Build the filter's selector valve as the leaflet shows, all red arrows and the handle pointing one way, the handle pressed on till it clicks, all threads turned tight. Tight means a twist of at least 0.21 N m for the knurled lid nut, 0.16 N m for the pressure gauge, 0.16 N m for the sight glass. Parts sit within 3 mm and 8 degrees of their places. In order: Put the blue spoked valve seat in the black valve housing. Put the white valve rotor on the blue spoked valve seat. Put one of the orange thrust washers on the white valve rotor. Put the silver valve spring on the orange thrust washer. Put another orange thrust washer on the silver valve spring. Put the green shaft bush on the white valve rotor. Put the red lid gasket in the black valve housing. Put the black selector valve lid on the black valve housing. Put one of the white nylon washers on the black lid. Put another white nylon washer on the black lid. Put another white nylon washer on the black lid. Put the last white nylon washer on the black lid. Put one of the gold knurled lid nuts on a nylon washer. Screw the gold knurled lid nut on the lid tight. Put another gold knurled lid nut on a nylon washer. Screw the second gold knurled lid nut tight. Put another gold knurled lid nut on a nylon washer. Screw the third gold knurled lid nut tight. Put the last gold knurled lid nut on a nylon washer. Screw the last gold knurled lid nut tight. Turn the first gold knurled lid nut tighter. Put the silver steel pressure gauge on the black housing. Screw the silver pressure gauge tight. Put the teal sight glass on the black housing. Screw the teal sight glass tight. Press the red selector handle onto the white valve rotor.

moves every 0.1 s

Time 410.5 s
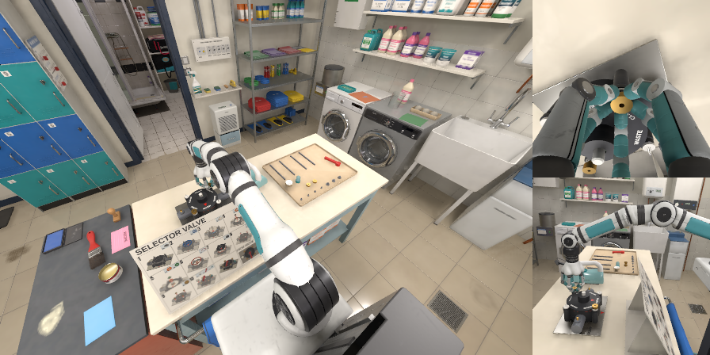C545 R416690427500600501572500430021t500482646i518494645m511515646r488515645l483495646e472593348 E467544

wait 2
Rt500507497i489506494m491488493r509491494l510502495
Rt500502499i496502498m497496498r503497498l504501498
R502501500500499500500t500499500i501500500m500501500r500501500l499500500
hold
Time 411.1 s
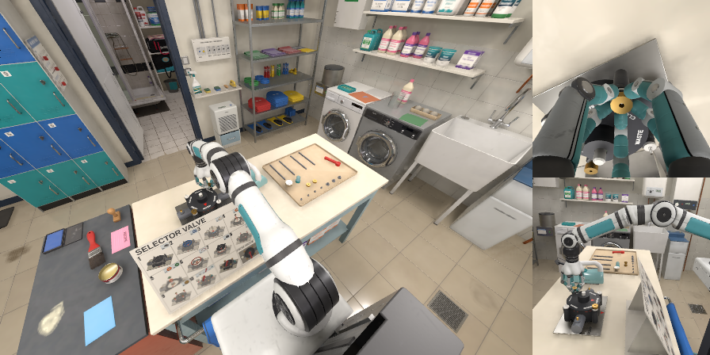C545 R416690427500600501572500430024t500481646i519494646m511517646r487517646l481495646e472593348 E467544

R502501500500499500500t500499500i501500500m501500500r500501500
R502500500500498500500t500499500i501500500m501500500l500499500
R502499500500495500500t500497500i503499500m502502500r499502500l498499500
R502499499500490500500t500493500i506498500m504505500r497505500l493497500
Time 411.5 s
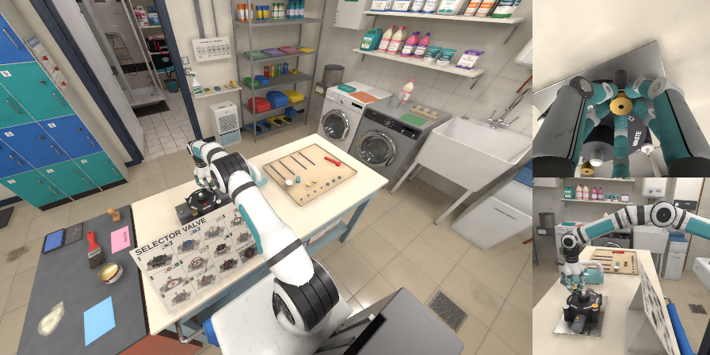C545 R416690427501600500575500434028t500479646i521493646m513518646r486518646l480494647e472593348 E467544

R502498499501474500500m504505500r496506499l492497499
R501498499501458500500i504499501r497504500l494498500
R501498499500450500500i502499501r499501501l498499501
R502499499499448500500l500500501
